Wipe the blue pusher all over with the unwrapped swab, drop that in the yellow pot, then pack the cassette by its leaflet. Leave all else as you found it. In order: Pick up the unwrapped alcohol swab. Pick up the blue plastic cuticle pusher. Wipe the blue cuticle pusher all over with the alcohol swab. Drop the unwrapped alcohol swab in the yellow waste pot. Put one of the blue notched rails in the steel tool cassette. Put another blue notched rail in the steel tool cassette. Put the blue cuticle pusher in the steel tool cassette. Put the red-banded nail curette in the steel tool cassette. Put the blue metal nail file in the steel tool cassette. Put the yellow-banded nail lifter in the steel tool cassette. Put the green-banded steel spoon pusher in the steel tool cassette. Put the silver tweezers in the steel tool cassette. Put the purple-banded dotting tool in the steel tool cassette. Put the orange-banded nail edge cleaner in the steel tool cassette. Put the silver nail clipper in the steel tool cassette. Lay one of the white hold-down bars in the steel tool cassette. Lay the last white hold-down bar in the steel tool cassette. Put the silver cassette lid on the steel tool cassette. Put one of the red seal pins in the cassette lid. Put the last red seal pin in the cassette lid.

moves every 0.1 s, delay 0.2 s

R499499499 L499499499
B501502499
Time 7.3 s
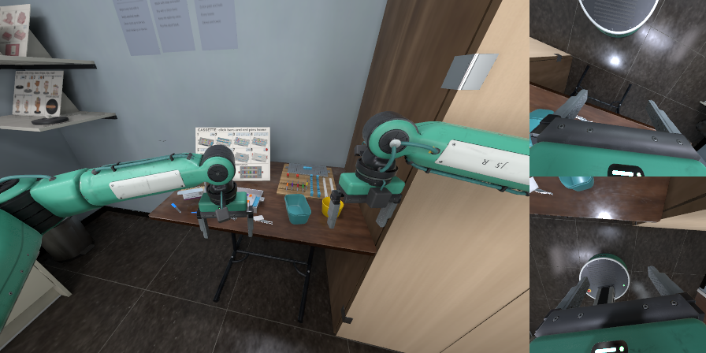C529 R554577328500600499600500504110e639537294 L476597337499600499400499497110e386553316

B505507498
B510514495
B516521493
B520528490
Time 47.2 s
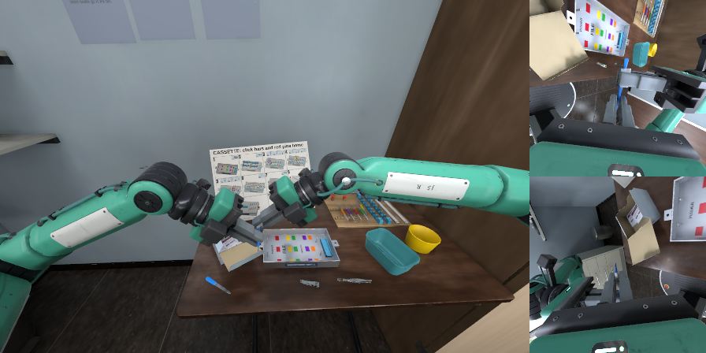C529 R495577327424564498564576503007e628545309 L499576315576564501564424502006e373580305

R499499496500500506500 L500499500501499494500
R499499497499500512500 L500499500501500489500
R500499498499500517500 L501499500501500483500
R499497498499499520500 L501498500501499480500
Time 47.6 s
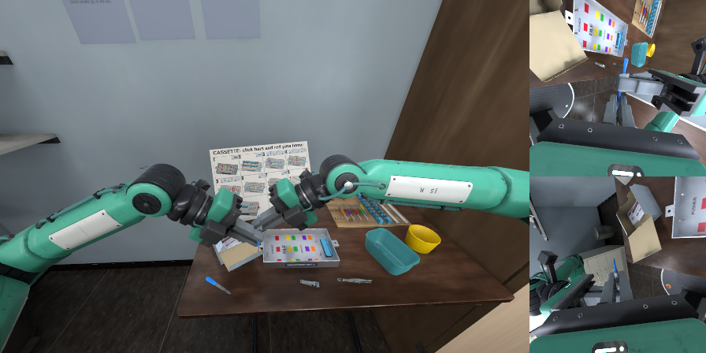C529 R495577325422562498562578502007e629546309 L499576315579562502562421502006e372581304

R499497497499499522508 L500499500501499478500
R499497497499500524500 L500499500501500476500
R499497498499500524500 L500499500501500476500
R499497498499500522508 L500499500501499478500
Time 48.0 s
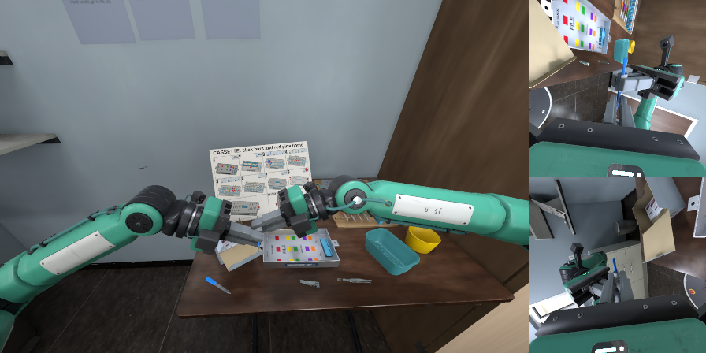C529 R494576325408538497538592502009e635561305 L499576315592538502538408501006e366594294

R500497499499500519500 L500499500501499482500
R500498499500500515500 L500500500501499485500
R500498502500500509500 L500500500500500491500
R500498504500500504500
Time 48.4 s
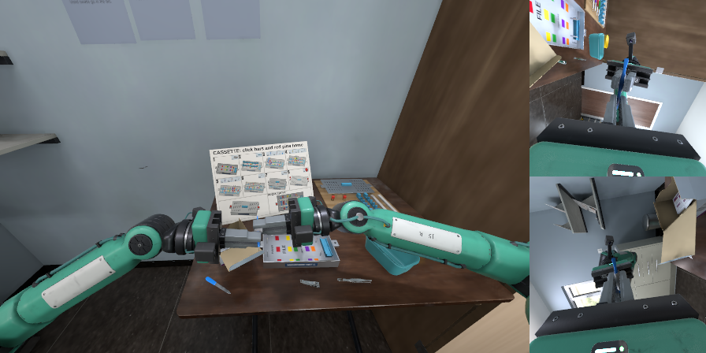C529 R494575325400508497508600500008e636585299 L499575315600508503508400501006e366610282

R499498506e497503502
R499499507 L500500498500500500500
R500499509
R500499509
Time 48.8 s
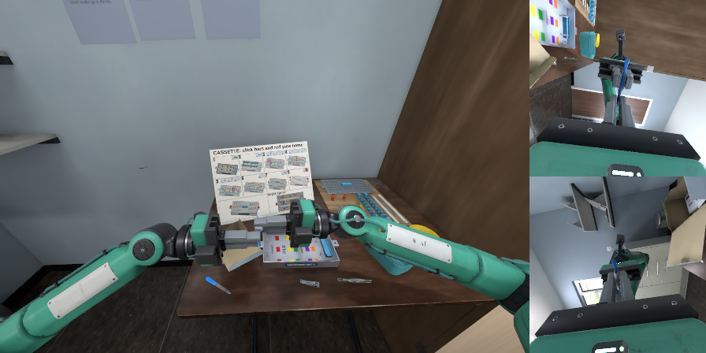C529 R494575327400500496500600500009e635593298 L499575316600500503500400501006e367615279

R500499507500500500508
R499499504
R500499500500500500508
R500499496
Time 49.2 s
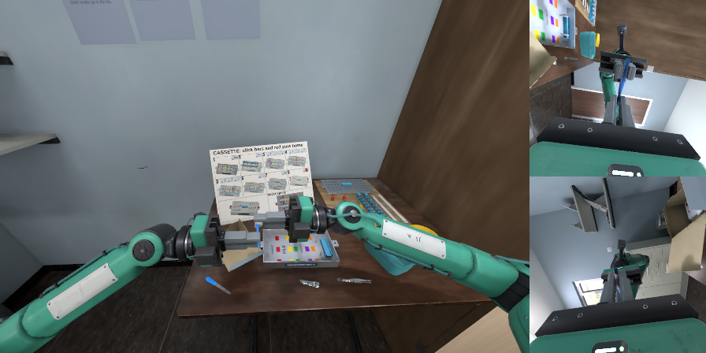C529 R494575330400500496500600500007e633594299 L499575316600500503500400500006e367615279

R500499492500500500508
R500499490
R500499489500500500500
R500499488 L500500501
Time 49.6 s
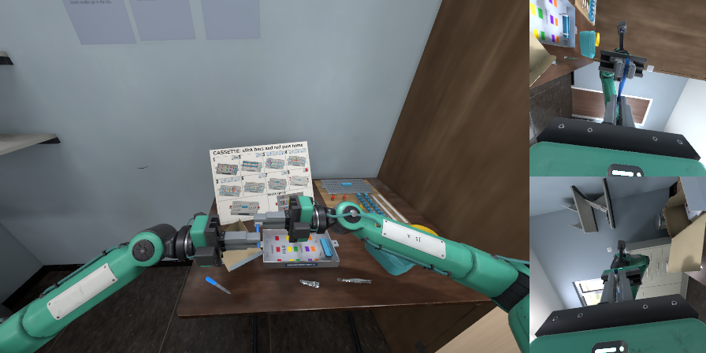C529 R494575330400500497500600500007e634593299 L499575315600499502499400500006e367615279

R500499489
R500499491
R500499493500499500508
hold
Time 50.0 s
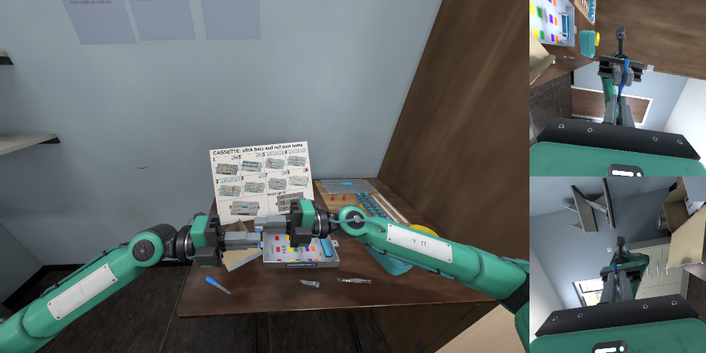C529 R494575327400500498500600500008e635592298 L499575315600499502499400500006e368616279

hold
R499499498
hold
hold
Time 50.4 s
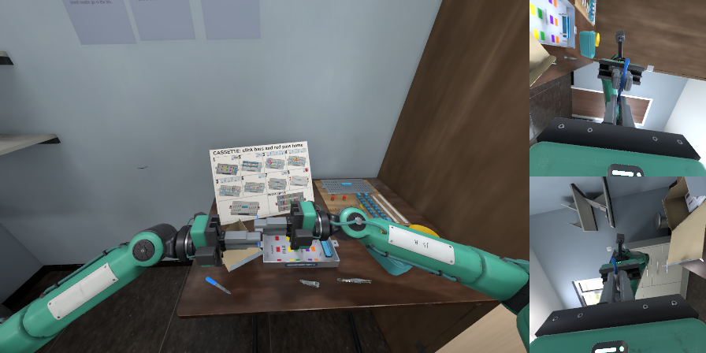C529 R494575325400500497500600500008e635592297 L499575316600499503499400500006e368616279

hold
hold
hold
R500498499
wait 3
